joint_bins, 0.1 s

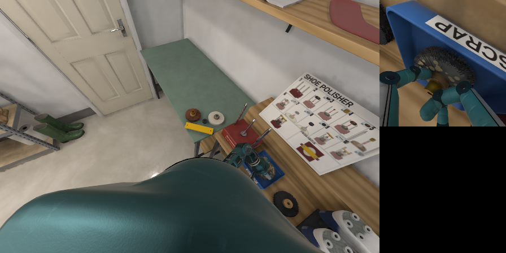R joints 30 10 81 -62 -85 -51, 380 -355 29, 21 -59 -78, 81 55 -20, 38, tips 0 -31 145, -18 -11 99, -26 15 153. Torso joints 701. Camera 95 18 800, 49 14 -86, 27 -96 0

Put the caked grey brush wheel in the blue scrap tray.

128 128 128 128 128 128 94 128 125 128 128 128 128 128 128 127 128
